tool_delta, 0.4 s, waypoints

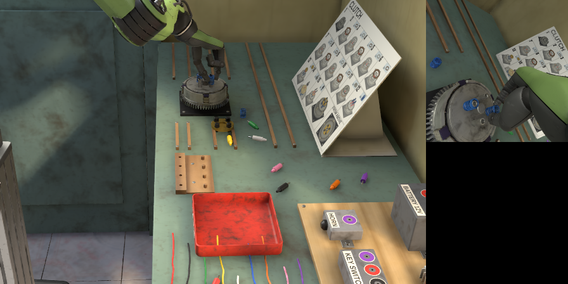R 17 721 1502, 17 95 -25, 86 -2 51, 3, tips 16 34 124, 16 61 125, 7 44 68, -10 40 60. Base. Camera 814, 2 53 85, 100 -3 0

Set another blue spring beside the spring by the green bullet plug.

R487508476497496503497t500509498i501490496m500500496r500501497 B500500500
